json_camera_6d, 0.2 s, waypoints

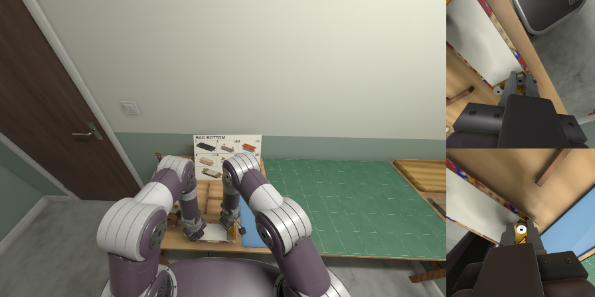R 31 392 825, 0 72 70, 69 -51 52, 25. L -126 424 791, 0 73 69, -70 49 -52, 18. Base. Camera 895, 0 -72 -69
{"right": {"position": [0.031, 0.392, 0.825], "rotation": [-0.725, -0.479, 0.495, 0.689, -0.506, 0.519], "gripper": 0.025}, "left": {"position": [-0.126, 0.424, 0.791], "rotation": [0.718, 0.479, -0.505, -0.696, 0.495, -0.520], "gripper": 0.018}, "base": [0.000, 0.000, 0.000]}

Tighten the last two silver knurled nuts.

{"right": {"position": [0.030, 0.392, 0.825], "rotation": [-0.962, -0.189, 0.196, 0.272, -0.671, 0.690], "gripper": 0.025}, "left": {"position": [-0.126, 0.423, 0.791], "rotation": [0.959, 0.193, -0.205, -0.282, 0.661, -0.696], "gripper": 0.033}, "base": [0.000, 0.000, 0.000]}
